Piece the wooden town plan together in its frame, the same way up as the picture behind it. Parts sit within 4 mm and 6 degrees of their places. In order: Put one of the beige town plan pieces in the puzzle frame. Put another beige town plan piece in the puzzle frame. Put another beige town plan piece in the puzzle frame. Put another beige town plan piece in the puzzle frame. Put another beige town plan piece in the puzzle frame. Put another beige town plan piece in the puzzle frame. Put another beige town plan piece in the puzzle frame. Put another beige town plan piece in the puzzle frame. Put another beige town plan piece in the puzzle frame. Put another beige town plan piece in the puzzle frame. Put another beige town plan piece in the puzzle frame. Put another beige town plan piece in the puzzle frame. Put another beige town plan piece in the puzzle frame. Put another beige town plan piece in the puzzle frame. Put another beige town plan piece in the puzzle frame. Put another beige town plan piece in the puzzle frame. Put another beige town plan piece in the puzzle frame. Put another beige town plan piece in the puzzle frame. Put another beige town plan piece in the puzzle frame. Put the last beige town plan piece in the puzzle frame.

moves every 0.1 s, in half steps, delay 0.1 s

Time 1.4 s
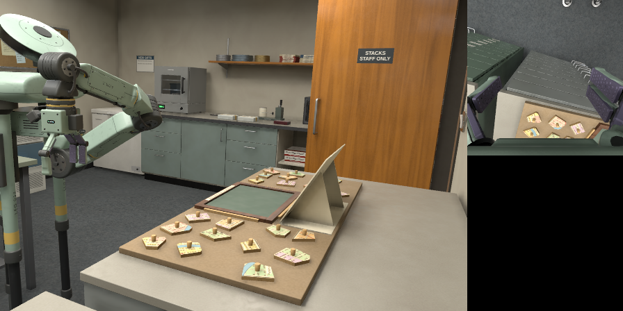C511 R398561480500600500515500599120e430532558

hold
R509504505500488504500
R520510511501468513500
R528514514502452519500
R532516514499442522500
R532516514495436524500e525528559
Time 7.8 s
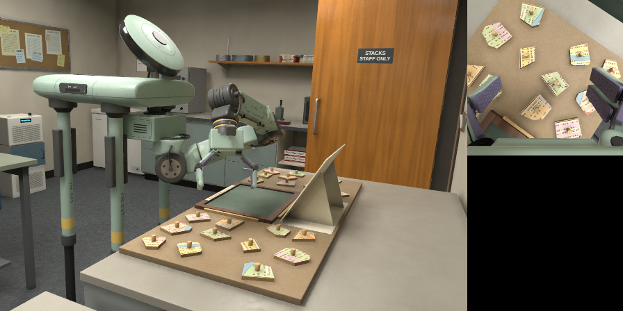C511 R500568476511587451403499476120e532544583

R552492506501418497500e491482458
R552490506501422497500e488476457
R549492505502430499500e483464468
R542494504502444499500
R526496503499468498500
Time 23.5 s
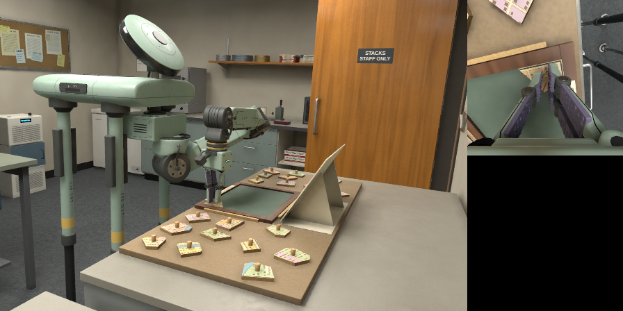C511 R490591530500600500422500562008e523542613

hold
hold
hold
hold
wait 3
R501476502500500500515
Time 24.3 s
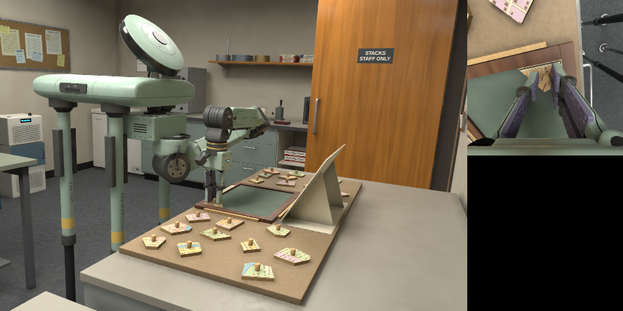C511 R490591530500600500422500562019e523542613

R506454508500502500500
R529454537500506500500
R551466569500508500500
R566482586500510500500e458540598
R572494594502512499500e422512615
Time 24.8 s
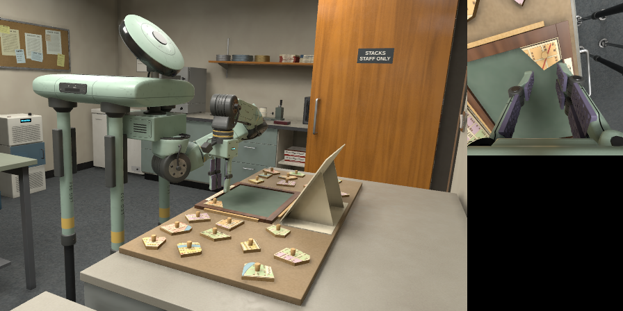C511 R498582540500600499425501566034e518548627

R573500596502514499500e404500610
R573500598502514499500e402500596
R573500598502514499500e404498577
R573500596502516499500e405488561
R571500597502516499500e420494547
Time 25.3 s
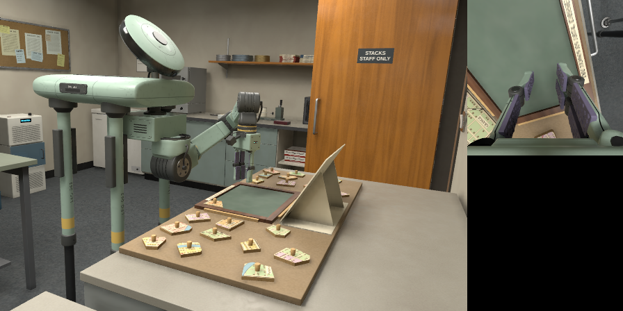C511 R517581566499600499434500575034e492548651

R573500598502516499500e437500535
R573502598502516499500e443492525
R573500598501516497500e456498519
R573500596501516497500e465492510
R573502598504516498500e477494507
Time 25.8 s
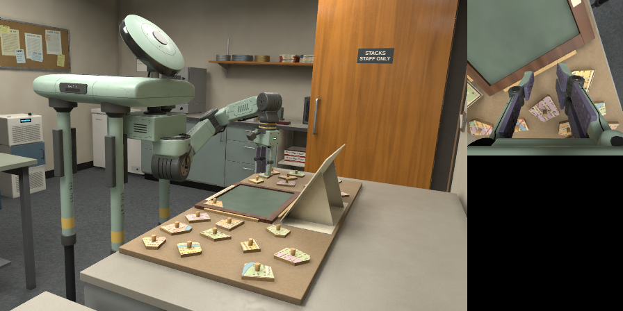C511 R536581593499600499446501584034e478547658

R574500600503514496500e494506505
R573500596501514497500e498500501
R568502592502514499500e501486493
R565500584504512498500e510492493
R552500566503510496500e513502496
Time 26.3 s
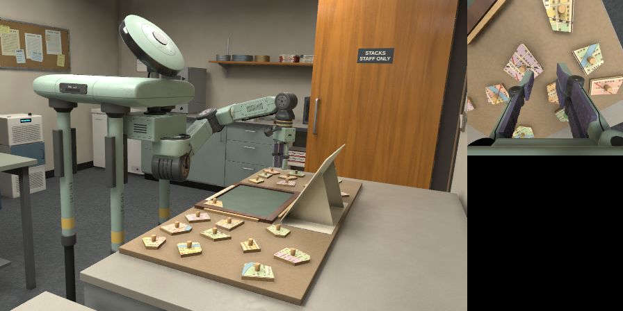C511 R555581619499600499458500591034e478547657

R536502547501510497500
R518502524
hold
hold
hold
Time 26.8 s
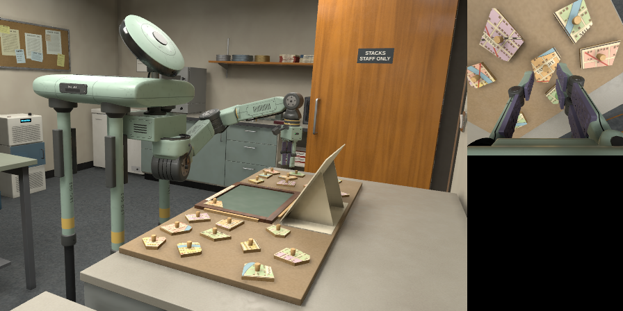C511 R561581627500600499463501593034e480548657

R502514499502500499487
R502530499
R500540500
R500542500
R500534500
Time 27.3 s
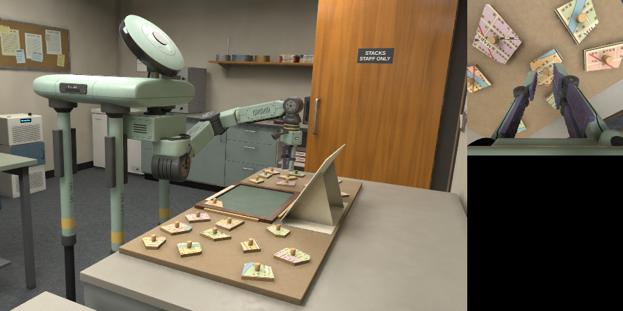C511 R561588627500600500463500593021e480551658

R500522500
R500510500
hold
hold
R499500498500500500479
hold
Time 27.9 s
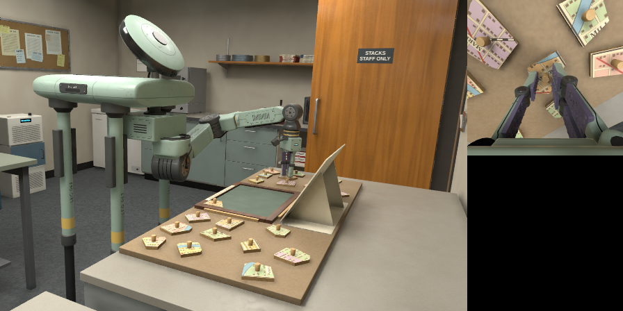C511 R561592627501600500463500593021e479553659

R500500500
hold
hold
hold
hold
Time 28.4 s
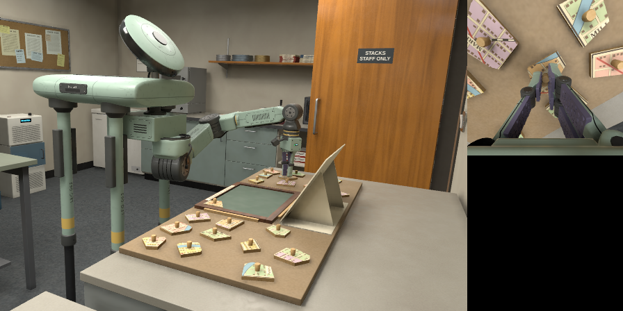C511 R561592627501600500463500593009e479553659

hold
hold
hold
R500482500
R497462495500498500500
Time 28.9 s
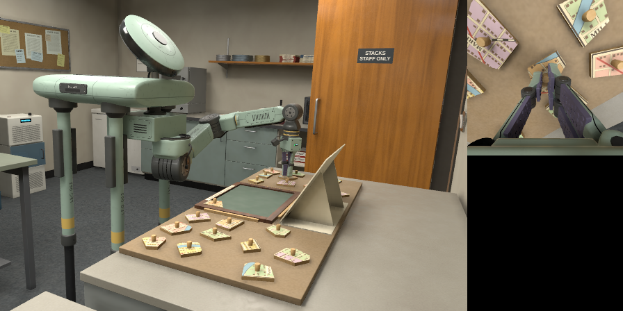C511 R561592627500600500463500593008e479553659

R483452473500488500500
R465454446500476500500
R448466419501464502500
R439484401499456503500
R435498396498450501500e497482493
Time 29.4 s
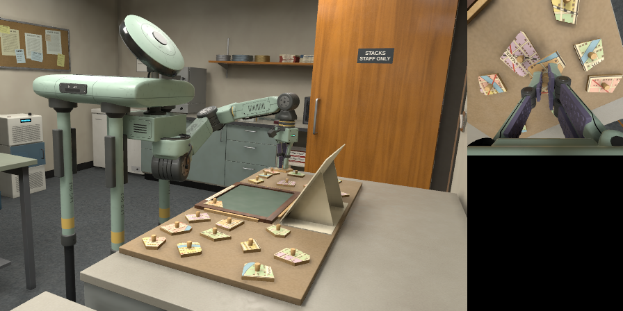C511 R553581613500600501445499583008e478545657

R434500394498446501500e509496496
R433500392496444502500e521500492
R435500396496442502500e532502487
R433502392498438501500e545506483
R434502394498438501500e554502474
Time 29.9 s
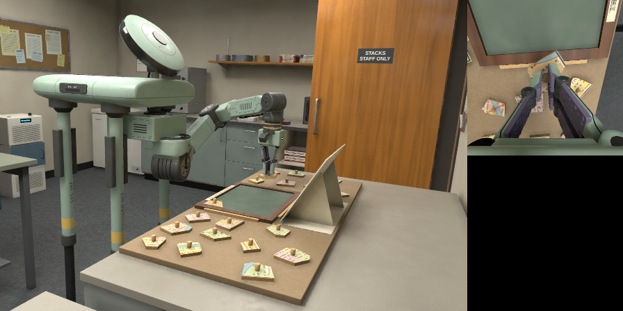C511 R533581581501600501408500539008e484542653

R435500396498440501500e557494466
R435500396498442501500e563488455
R434500394498442501500e566482444
R435500396496444502500e566480435
R434500394496448502500e574484423
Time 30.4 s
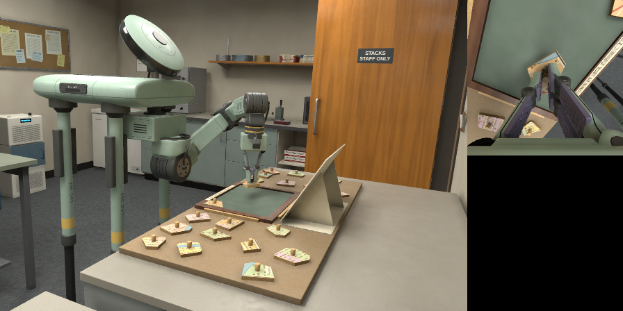C511 R516581553501600501401501485008e500537640

R437502395498452501500e583496409
R440510402498458501500e584508402
R446518415498466501500e575516407
R465530446498480501500e548518439
R487534477e521516479
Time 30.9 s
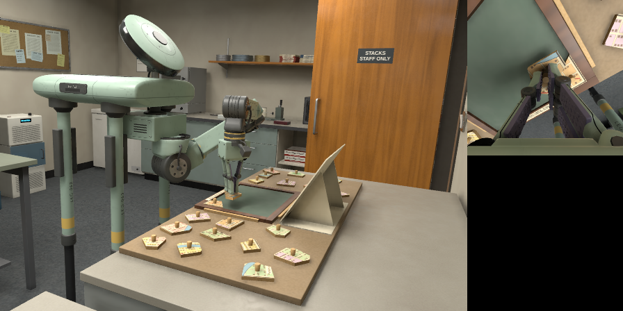C511 R502584530500600501412501453008e518537619

R497522495
R500508500498500501500
R500502500
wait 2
R502502499
R502504499
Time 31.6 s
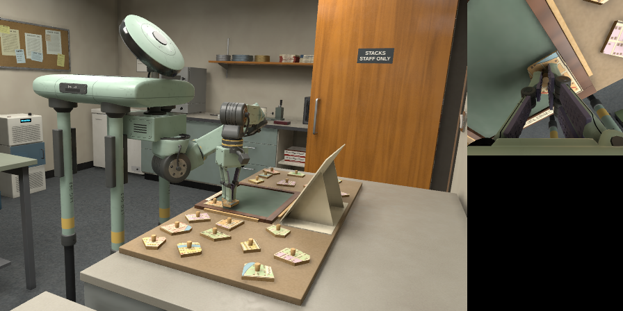C511 R501588529500600500412500452008e520539616

R500508500500498500500
R500510500
R499508498
R499508498
R499506498
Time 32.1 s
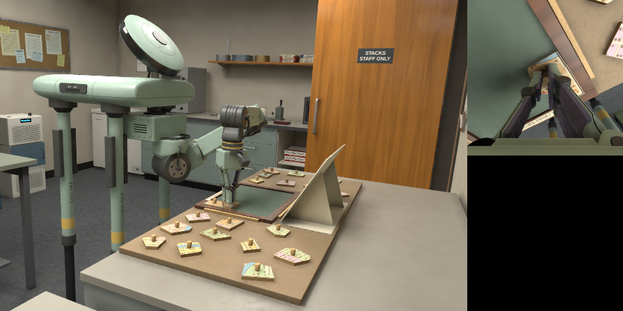C511 R501590529500600500413500451008e521540616

R499504498
hold
R500502500
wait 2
R498500501500502500500
R496500502
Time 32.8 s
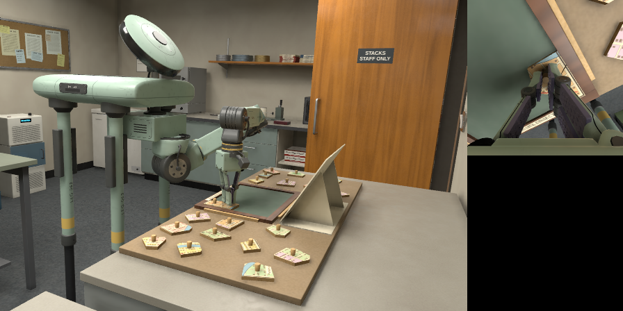C511 R501591529500600500413500451008e521540616

hold
hold
hold
R500500500500500500511
hold
hold
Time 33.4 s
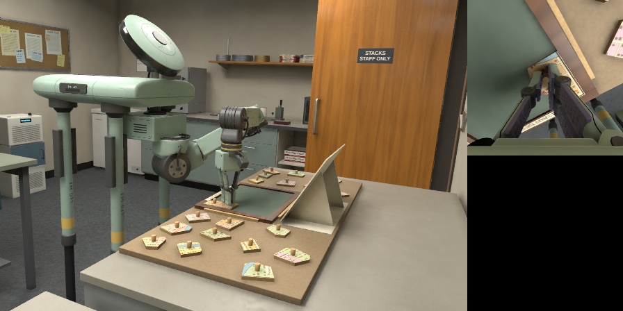C511 R501591529500600500412500452013e521540616

hold
hold
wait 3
R500476496500500500515
R502452486e502486481
R506452448500502500500e529500435
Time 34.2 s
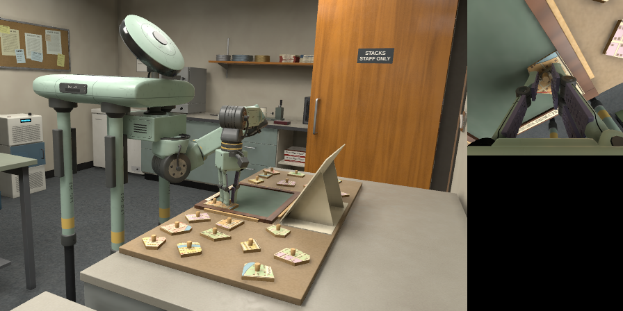C511 R501587528500600500412500452023e521538614

R514468409500504500500e538496398
R518484385500504500500e540506375
R516494377500504500500e533512369
R516500375500504500500e516504375
R516502377499504498500e502496384
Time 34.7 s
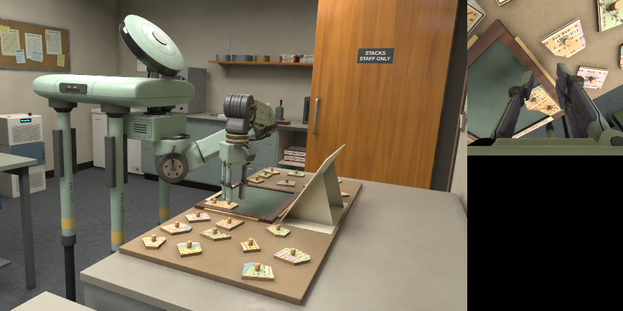C511 R505581504499600501411500455034e529540589

R516502375497504499500
R517500374497504499500
R518500376496504497500
R517502372496506497500
R517502374
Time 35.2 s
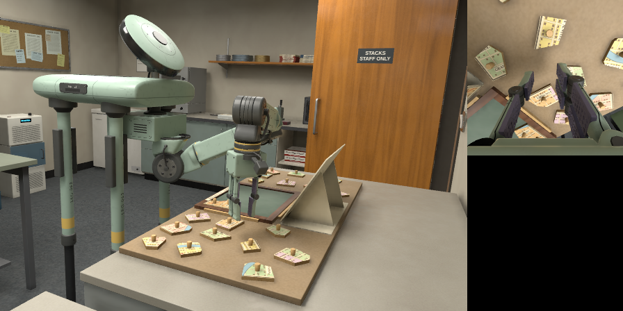C511 R510581467499600501409500459034e525540550

R518502376499504498500
R518502380497504499500
R515502387496504497500
R513502412496504497500
R508502438
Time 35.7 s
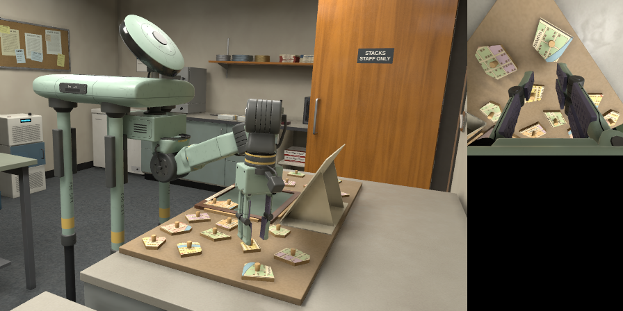C511 R515581436499600501407499462034e509545520

R507500468498502496500
R503500488
hold
hold
R502516499498500501487
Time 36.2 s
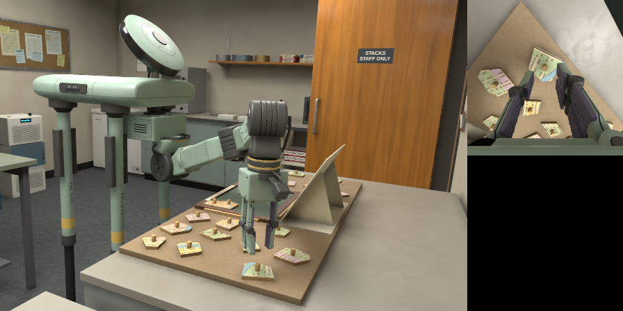C511 R516581430500600501407500463034e505545516

R502532499
R503542501500500500500
R501542502
R500534500
R500524500
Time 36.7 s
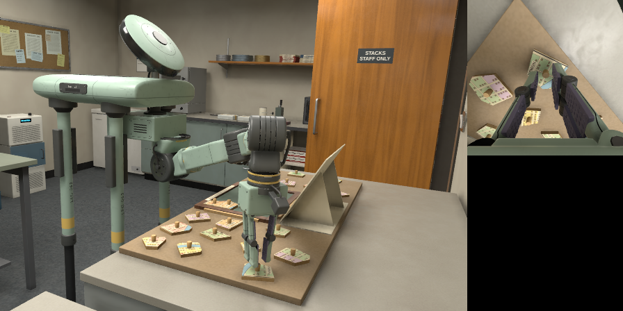C511 R516590430500600500407500464021e509549518

hold
hold
hold
R500500500500500500479
hold
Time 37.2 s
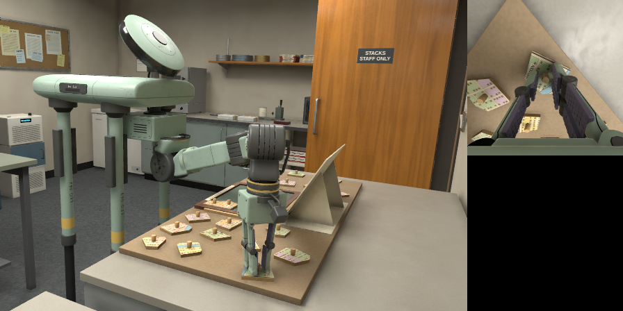C511 R516592430500600500407500463021e510550518

hold
hold
hold
hold
hold
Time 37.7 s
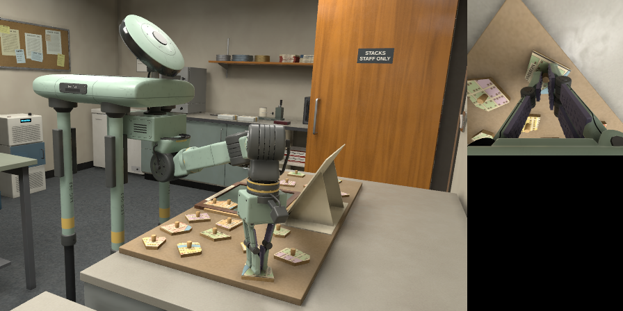C511 R516592430500600500407500463009e510550518

hold
hold
hold
R500484500
R500466504
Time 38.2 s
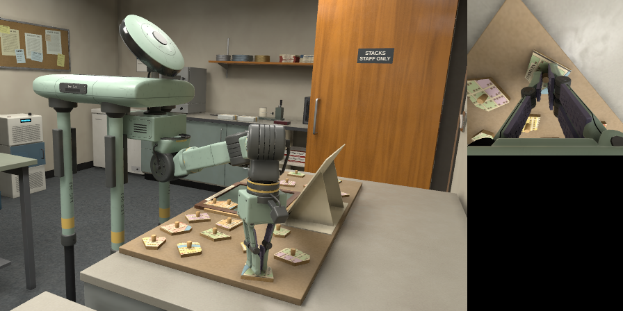C511 R516592430500600500407500463008e510550518

R499452525500502500500
R500452551500504500500
R499466582500508500500
R498484603501510502500
R499494614501510502500
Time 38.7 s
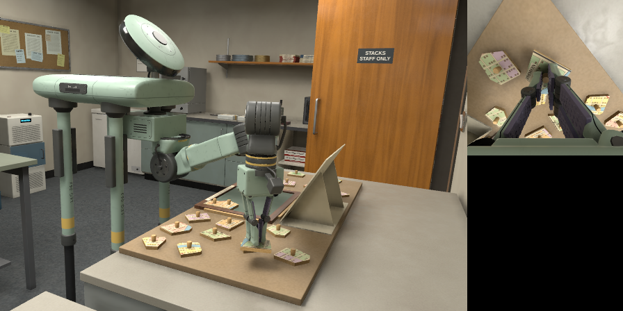C511 R516582446501600499405501468008e519542534

R496498617504512503500
R496500617504514503500
R497500614503514501500
R497500614501512502500
R497500614502512504500e522512602
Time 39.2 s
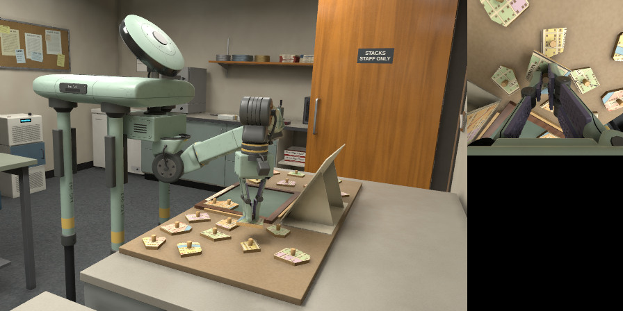C511 R514581475501600499402501479008e528540559

R497500614504514503500e517518600
R498502616503514501500
R497502614503512501500
R498504612503510501500
R498510603503510501500
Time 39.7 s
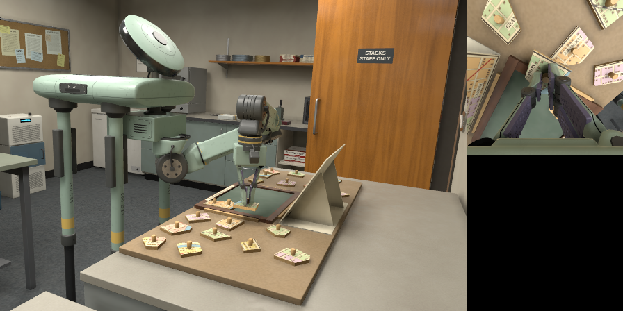C511 R513581506501600499400501491008e531544589

R498520583501508502500
R498528552e487512557
R499532521e486490531
R499520503503500501500e492486511
hold
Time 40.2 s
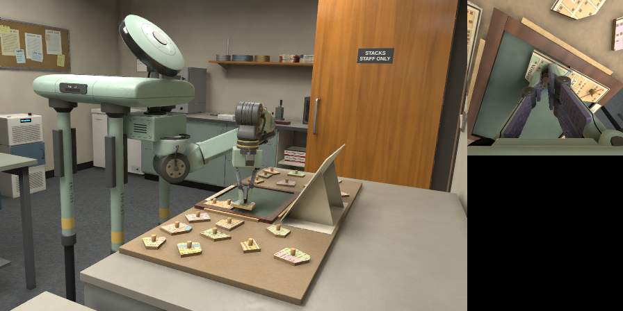C511 R512588521500600500400500495008e528548608

hold
hold
R502502499
R502504499
R500508500
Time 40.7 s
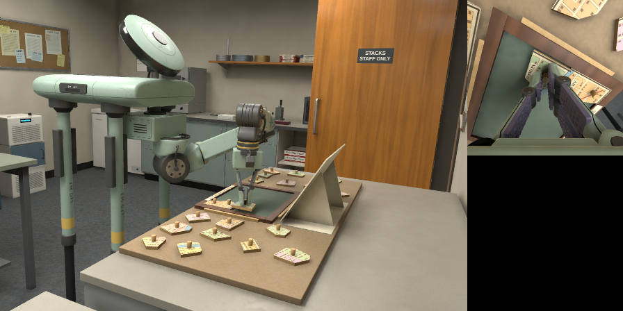C511 R513588521500600500400500495008e528547608

R500510500
R500510500
R498508501
R497508499
hold
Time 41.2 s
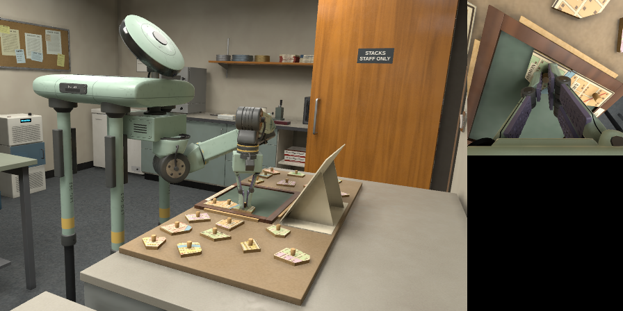C511 R513591521500600500400500495008e528548608

R500502500
R500502500
hold
hold
R500500500500502500511
hold
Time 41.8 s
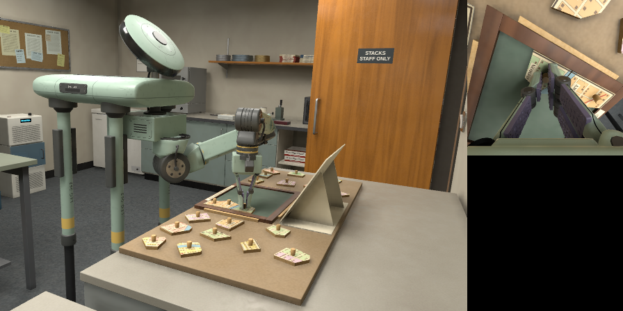C511 R512591521500600500400500495008e528548608

hold
hold
hold
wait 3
R501476502500500500515
R505452511
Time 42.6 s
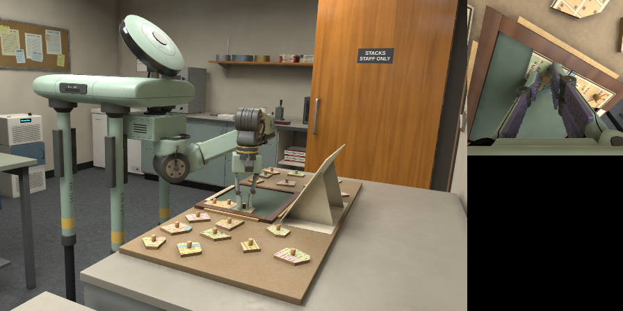C511 R512591521500600500400500496019e528548608

R521452543
R540468579
R551484598e452504598
R555494607e429488607
R554498609e428496599
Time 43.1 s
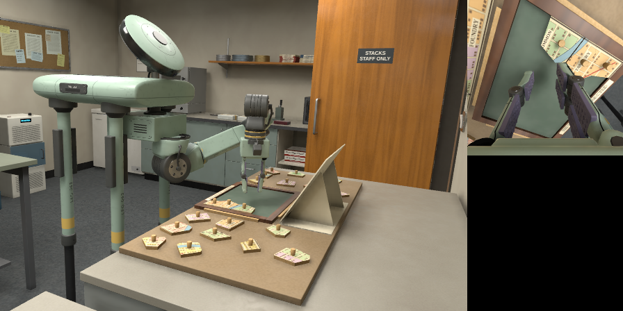C511 R521582538500600499400500496034e517547628

R554500609e428502585
R557500610e426500577
R555500607e424488563
R555500607e432498552
R553502606e438500543
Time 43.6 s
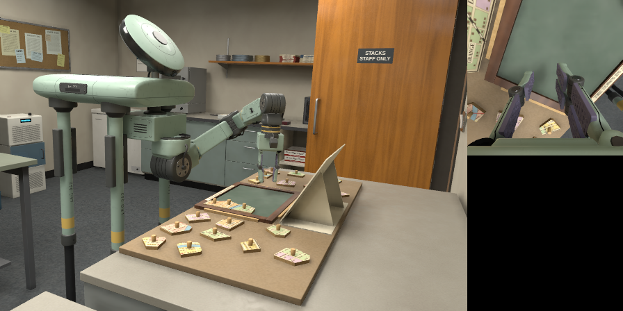C511 R536581568500600499400500496034e497547648

R556502608502502499500e443496534
R555500607e457504527
R555500607e458494520
R555500607e464486513
R554500605502500499500e480500509
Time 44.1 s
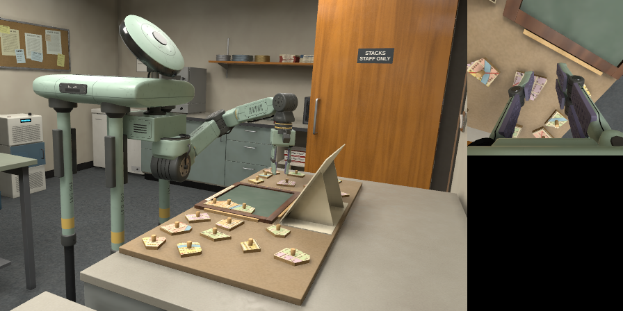C511 R551581598500600499400500497034e484547655

R555500607e495512507
R557500606e503516505
R555502605e509510500
R555502600502502499500e508494494
R549502589e509478487
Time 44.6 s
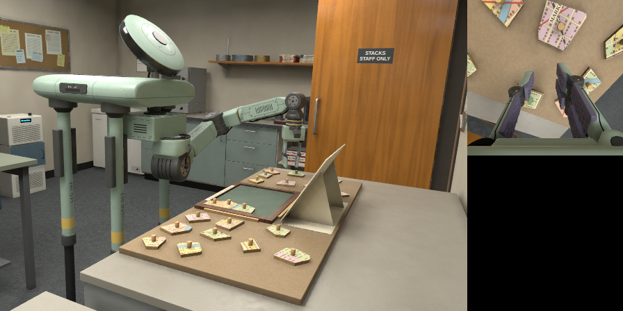C511 R565582628499600499400499497034e485549655

R538500570
R526500550
R517500525
hold
hold
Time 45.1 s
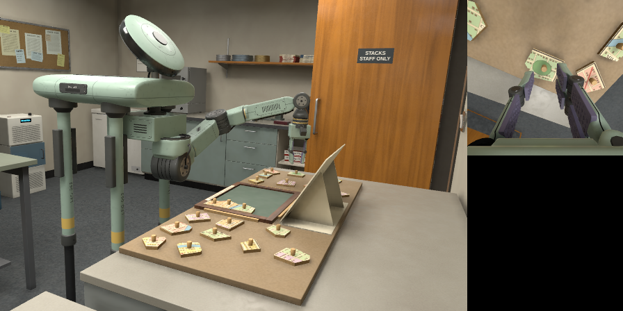C511 R572581642499600499400499498034e487547654

hold
R502516499500500500487
R502532499
R502542499
R500540500
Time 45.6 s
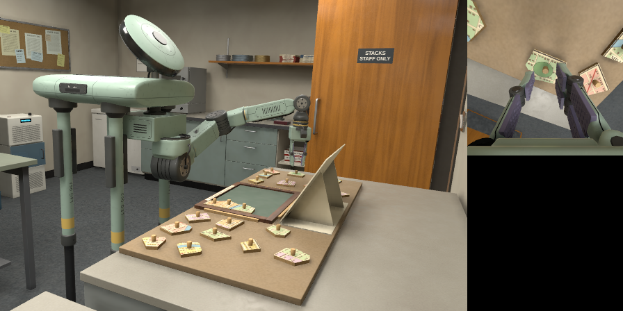C511 R572585642500600500400500498030e487549654

R500534500
R500522500
R499510498
hold
R500500500
